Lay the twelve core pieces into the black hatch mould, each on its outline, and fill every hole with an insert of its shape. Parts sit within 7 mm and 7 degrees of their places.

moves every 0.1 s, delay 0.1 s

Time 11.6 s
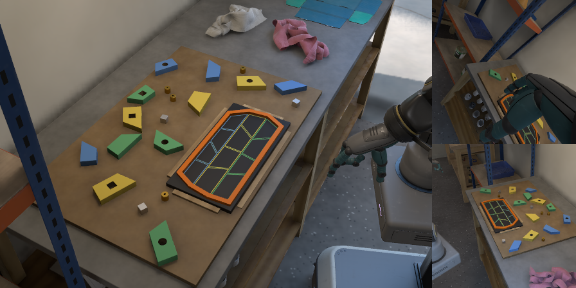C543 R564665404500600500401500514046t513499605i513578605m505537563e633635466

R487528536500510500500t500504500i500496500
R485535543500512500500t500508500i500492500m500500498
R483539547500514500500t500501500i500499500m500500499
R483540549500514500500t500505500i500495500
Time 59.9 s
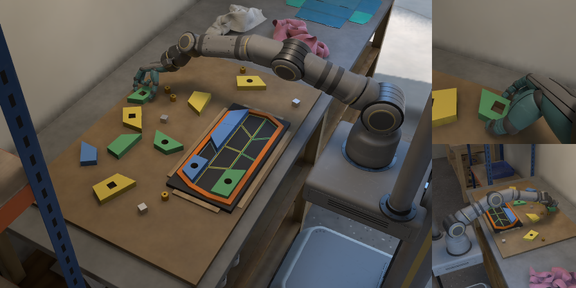C543 R447731550468585457420500560029t513511604i513568605m505537562e550678516

Rt500499500i500498500
Rt500503500i500497500
Rt500508499i501493499m500500498
Rt500511499i501491499m500500497
R501494501i501491499
R501488501t501511499i501489499m500500497
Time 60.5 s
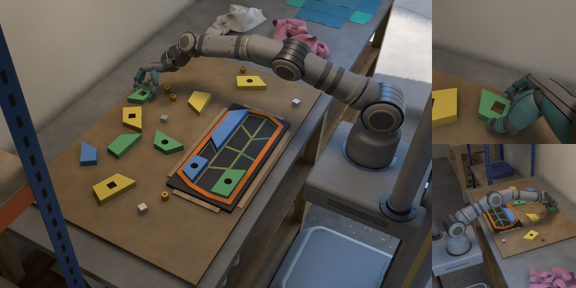C543 R447731550468585457420500560026t513512604i513566605m505537560e550678516

R501478501
R501472500m500500497
R507468500
R516470501501499500500
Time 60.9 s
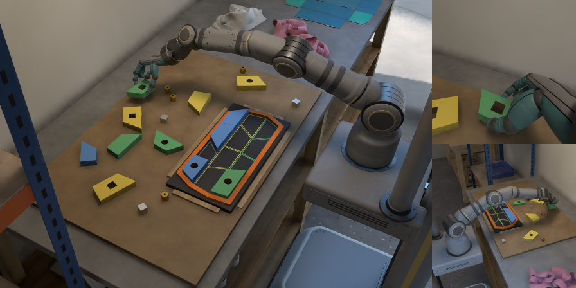C543 R447723550468585457420500560026t513512605i513565605m505537557e551675515

R532477503m500500498
R547485504500498500500e527452489
R562493504
R572497503499497499500m500500498
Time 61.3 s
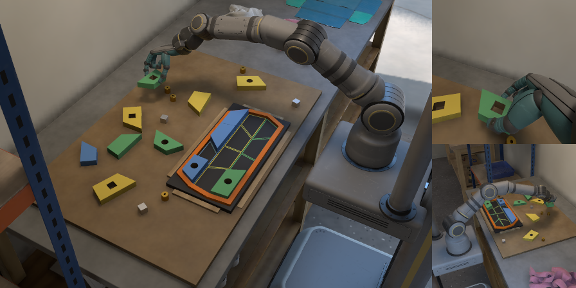C543 R461716551468585457419499559026t513512605i513565605m505537555e559659512

R577500504500497499500
R579500504500497499500
R579500504500497499500
R579500504500497499500
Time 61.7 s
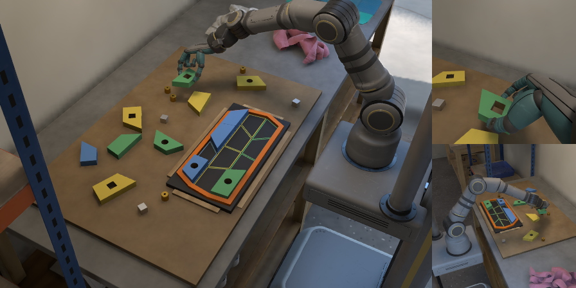C543 R488716552470585457417499556026t513512605i513565605m505537553e576645511

R579500505500497499500
R579501506500497499500
R579500505499497499500
R579501505499497499500
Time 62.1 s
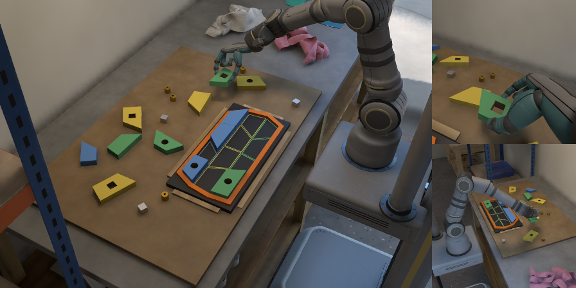C543 R515716553471585456416499554026t513512605i513565605m505537553e591638508

R579501505499497499500
R578503505499497499500
R576505505500497499500
R572508505500497500500
